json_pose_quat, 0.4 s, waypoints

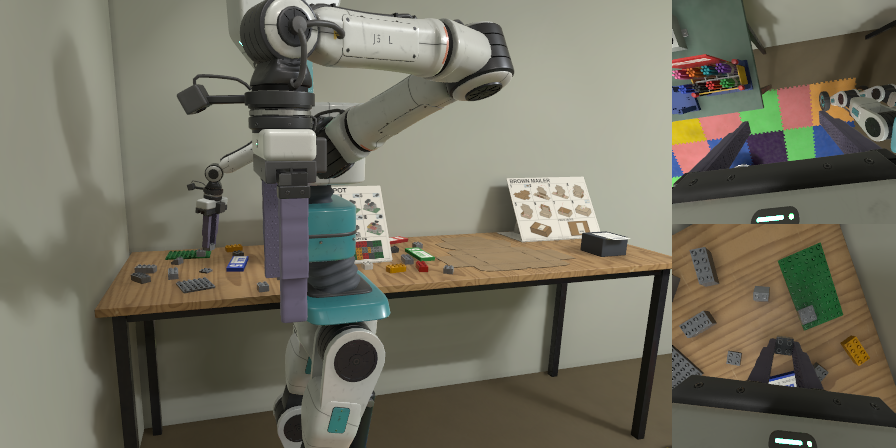R 281 -627 851, 12 -8 -99, -56 -83 0, 31. L 186 597 1091, 0 0 -100, 0 -100 0, 128. Base. Camera 253 1077 1257, -25 -95 -20, -97 25 1
{"right": {"position": [0.281, -0.627, 0.851], "rotation": [0.019, 0.954, -0.290, 0.067], "gripper": 0.031}, "left": {"position": [0.186, 0.597, 1.091], "rotation": [0.000, 1.000, 0.000, 0.000], "gripper": 0.128}, "base": [0.000, 0.000, 0.000]}

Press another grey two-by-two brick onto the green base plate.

{"right": {"position": [0.295, -0.694, 0.856], "rotation": [0.038, 0.848, -0.525, 0.059], "gripper": 0.021}}
